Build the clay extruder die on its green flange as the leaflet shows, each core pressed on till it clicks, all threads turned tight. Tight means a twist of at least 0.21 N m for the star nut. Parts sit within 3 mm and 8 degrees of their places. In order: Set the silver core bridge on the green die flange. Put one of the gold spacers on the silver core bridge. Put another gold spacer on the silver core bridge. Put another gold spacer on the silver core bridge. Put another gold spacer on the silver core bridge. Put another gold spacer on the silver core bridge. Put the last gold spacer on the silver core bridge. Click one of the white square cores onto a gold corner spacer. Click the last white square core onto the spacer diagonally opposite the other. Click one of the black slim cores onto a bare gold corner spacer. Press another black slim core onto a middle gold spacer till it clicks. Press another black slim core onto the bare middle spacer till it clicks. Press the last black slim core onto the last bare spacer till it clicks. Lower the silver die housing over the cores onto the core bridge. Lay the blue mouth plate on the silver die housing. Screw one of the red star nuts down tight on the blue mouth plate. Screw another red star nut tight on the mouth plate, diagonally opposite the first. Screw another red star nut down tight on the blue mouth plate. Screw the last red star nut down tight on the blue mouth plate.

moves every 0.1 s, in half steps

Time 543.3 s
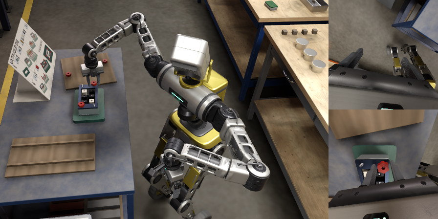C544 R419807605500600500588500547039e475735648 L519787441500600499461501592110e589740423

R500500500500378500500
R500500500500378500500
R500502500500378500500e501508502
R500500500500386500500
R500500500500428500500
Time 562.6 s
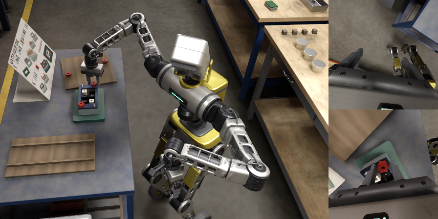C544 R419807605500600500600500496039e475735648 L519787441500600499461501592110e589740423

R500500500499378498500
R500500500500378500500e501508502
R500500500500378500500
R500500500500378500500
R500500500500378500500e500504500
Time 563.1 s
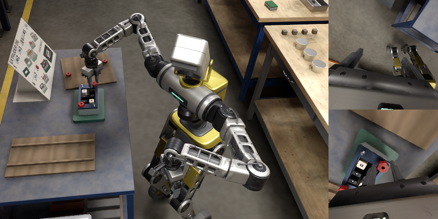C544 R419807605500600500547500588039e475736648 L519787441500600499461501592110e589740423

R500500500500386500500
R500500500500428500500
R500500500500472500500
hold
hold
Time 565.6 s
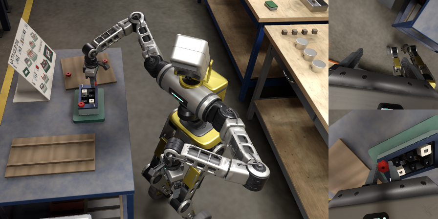C544 R419807605500600500483500401029e475733647 L519787441500600499461501592110e589740423

R500500500500614500500
R500498500500610500500
R500498500500590500500e500498500
R500498500500568500500
R500498500500558500500
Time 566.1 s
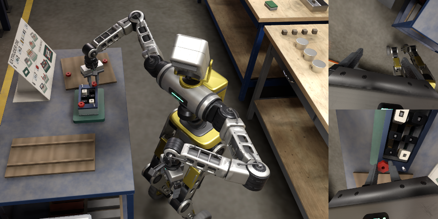C544 R419807605500600500414500449029e475732647 L519787441500600499461501592110e589740423

R500498500500554500500
R500498500500542500500
R500498500500528500500
R500498500500522500500
R500498500500522500500
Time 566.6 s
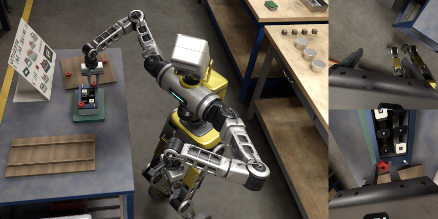C544 R419807605500600500402500479029e474731646 L519787441500600499461501592110e589740423

R500498500500522500500
R500498500500520500500
R500500500500498500500
hold
hold
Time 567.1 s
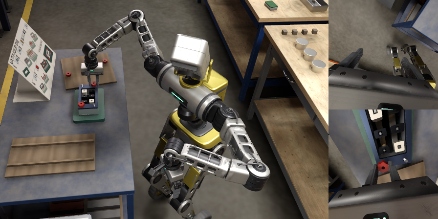C544 R419807605500600500401500486029e474730646 L519787441500600499461501592110e589740423

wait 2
R500500500500502500500
R500500500500508500500
R500500500500512500500
R500500500500516500500
hold
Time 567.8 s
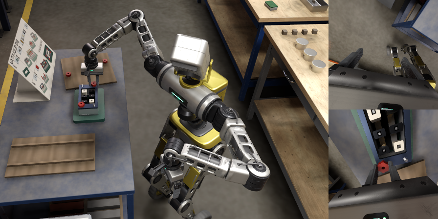C544 R419807605500600500401500489029e474730646 L519787441500600499461501592110e589740423

R500500500500508500500
hold
hold
R500500500500506500513
hold
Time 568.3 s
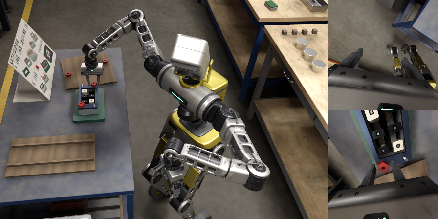C544 R419807605500600500400500493042e474730646 L519787441500600499461501592110e589740423

hold
hold
R498486501500498500500
R497462503500494500500
R489454511500478500500
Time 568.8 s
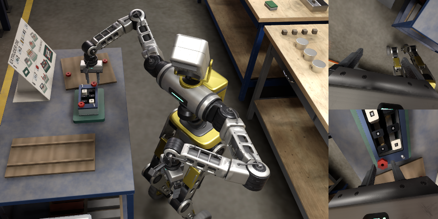C544 R419802606500600500400500490042e475729646 L519787441500600499461501592110e589740423

R477466521500454500500
R461482531500430500500e490516501
R452496538500412500500e481524499
R448504543500402500500
R446506546501400502500
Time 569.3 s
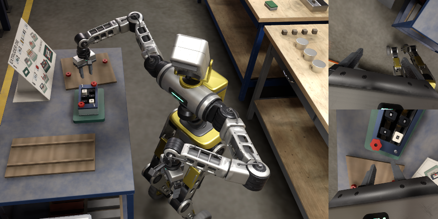C544 R407799615500600499432500426042e472733646 L519787441500600499461501592110e589740423

R448506545501400502500
R448506545501400502500
R446504546500400500500
R446504544502400501500
R448504543501400502500
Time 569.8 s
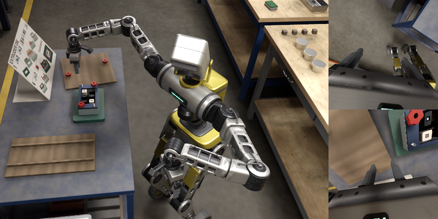C544 R395801626500600499508499400042e464738643 L519787441500600499461501592110e589740423

R448504545501400502500
R446506546501400502500
R446506544502400501500
R449508541502404499500
R455512539500410500500
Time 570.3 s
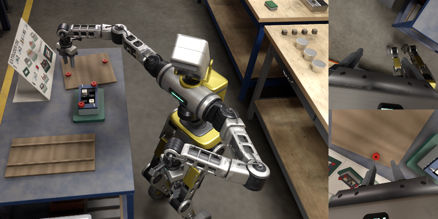C544 R380802639501600499587499451042e453746636 L519787441500600499461501592110e589740423

R463528531501430502500
R476552519501458502500
R488558509502480501500
R495546504502492501500
R498526501
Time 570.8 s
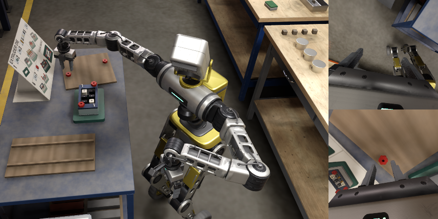C544 R375814643500600500598500478042e446752630 L519787441500600499461501592110e589740423

R500510500500500500500
hold
R500500500
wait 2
R500526500500498500500
R502548501500496500500
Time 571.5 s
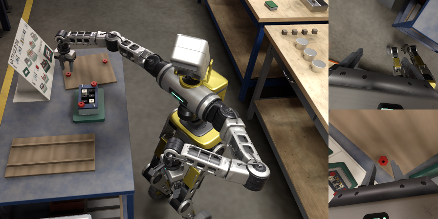C544 R375817643500600500598500479042e446753629 L519787441500600499461501592110e589740423

R500548500
R500532500
R500518500
hold
hold
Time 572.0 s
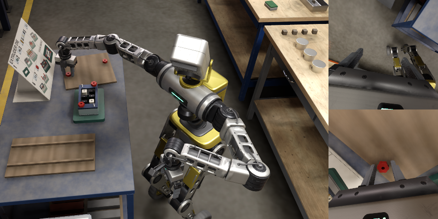C544 R375825643500600500598500480042e445756628 L519787441500600499461501592110e589740423

hold
R500500500500500500460
R500500500500500500460
R500500500500500500470
hold
R500484500
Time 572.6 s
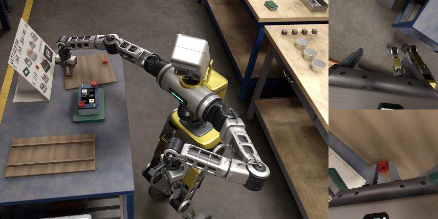C544 R375825643500600500598500480029e445756628 L519787441500600499461501592110e589740423

R500460500
R505434495500494500500
R512418482500482500500
R525424462500462500500
R544446434500436500500e548458545
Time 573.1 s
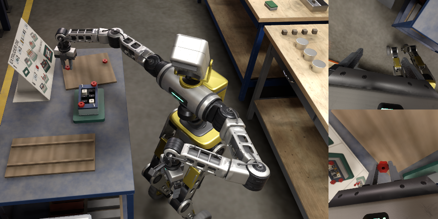C544 R378808639500600500600500494029e450748634 L519787441500600499461501592110e589740423

R559464413500418500500
R566470401498406499500
R569474396499400498500
R570484392499398498500
R572492391498398499500
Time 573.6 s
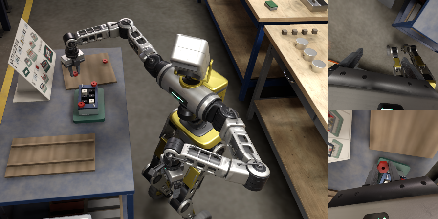C544 R395800613499600501570500571029e461740642 L519787441500600499461501592110e589740423

R572498391497396497500
R570500394499396498500e496510499
R570502392499396498500
R568500392499398498500
R567500397499402498500
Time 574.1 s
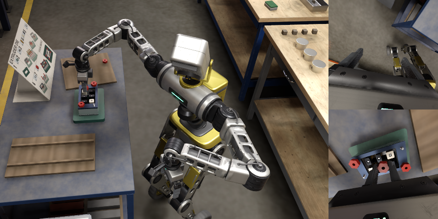C544 R413800585500600500483500599029e459742641 L519787441500600499461501592110e589740423

R562502408498412499500
R548508427499430498500
R533512447500450500500
R519514470500472500500
R509514487498488501500
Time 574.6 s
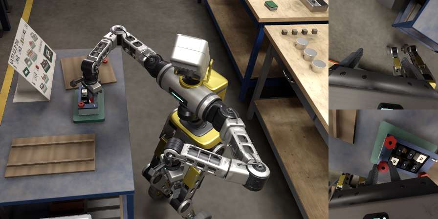C544 R424801568500600500433500574029e451747635 L519787441500600499461501592110e589740423

hold
R500504500
hold
R500500500
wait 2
R500508500
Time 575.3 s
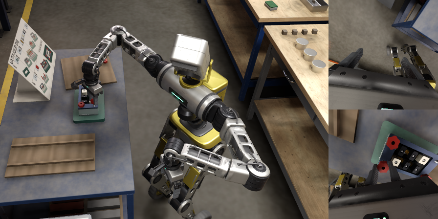C544 R425803567500600499431500573029e451747635 L519787441500600499461501592110e589740423

R498518501502500499500
R498520501
R500516500
R500510500
R500506500
hold
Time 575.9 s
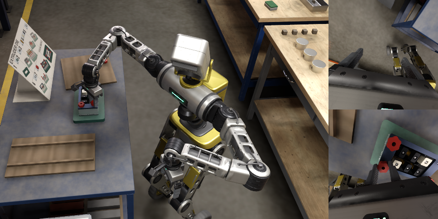C544 R425806567500600500431500573029e451748634 L519787441500600499461501592110e589740423

hold
R500506500500528500500
R500506500500558500500
R500506500500586500500
R500506500499606498500
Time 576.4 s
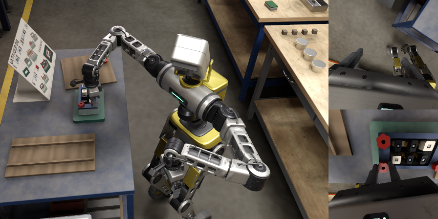C544 R425806567500600500472500596029e451748634 L519787441500600499461501592110e589740423

R500506500500616500500
R500506500500618500500
R499506498500618500500
R499506498500618500500
R499506498498618501500
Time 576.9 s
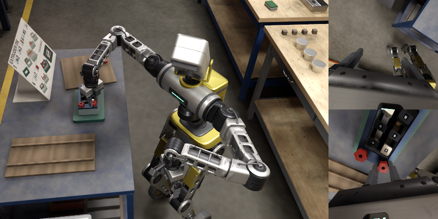C544 R425806567500600500571500571029e451747634 L519787441500600499461501592110e589740423

R499506498500620500500
R499506498500620500500
R499506498498618501500
R499506498498618501500
R499506498500618500500
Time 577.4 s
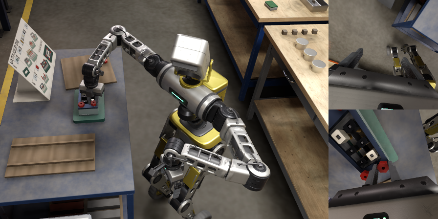C544 R425806567500600500596500471029e451747635 L519787441500600499461501592110e589740423

R499506498500618500500
R499506498500618500500
R499506498500618500500
R498506499500618500500
R498506499500618500500
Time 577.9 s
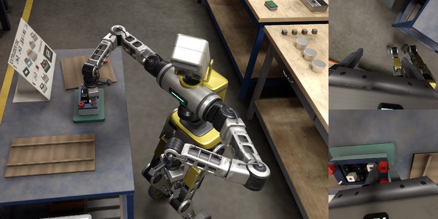C544 R425806567500600500520500402029e451747634 L519787441500600499461501592110e589740423

R498506499501618502500
R498506499500618500500
R498504499500618500500
R498504501500618500500
R498504501500618500500
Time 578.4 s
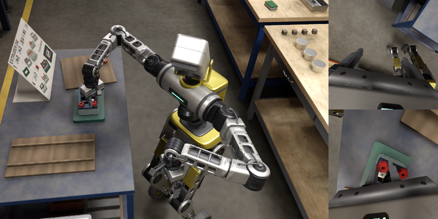C544 R425806567500600500431500428029e451747634 L519787441500600499461501592110e589740423

R498504501502620499500
R500504500500612500500
R500504500500570500500
R500504500500526500500
R500504500500506500500
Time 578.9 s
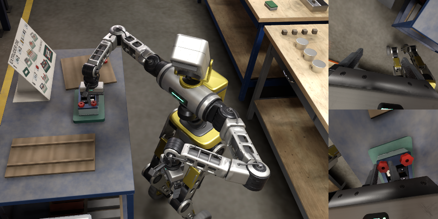C544 R425807567500600500400500494029e451747634 L519787441500600499461501592110e589740423

hold
hold
R500500500
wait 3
R500502500500494500510
R500504500500486500500
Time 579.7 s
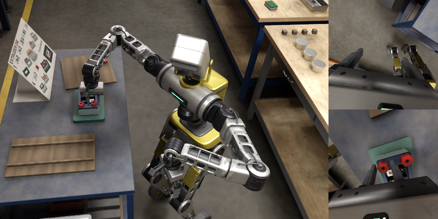C544 R425807567500600500400500491039e451747634 L519787441500600499461501592110e589740423

R500504500500464500500
R500502500500438500500
R500500500500410500500
R500500500500390500500
R500500500500380500500
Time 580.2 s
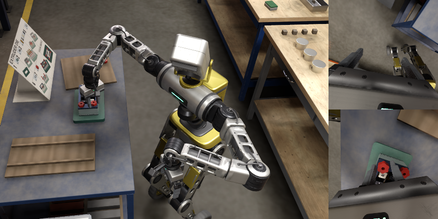C544 R425807567500600500433500426039e451747634 L519787441500600499461501592110e589740423

R500500500500378500500
R500500500500378500500
R500500500500380500500
R498500501500380500500
R498500501500378500500
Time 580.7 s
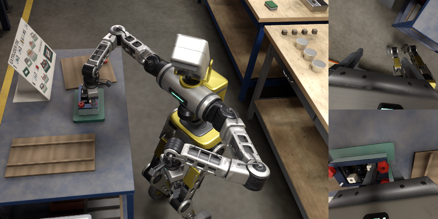C544 R425807567500600500537500407039e451746634 L519787441500600499461501592110e589740423

R500500500500378500500
R502500499500378500500
R502500499500378500500
R500500500500378500500
R500500500498378501500
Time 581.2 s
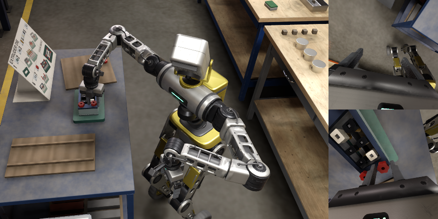C544 R425807567500600500600500493039e451746634 L519787441500600499461501592110e589740423

R500500500498378501500
R500500500500378500500
R500500500502378499500
R500500500500378500500
R500500500500378500500
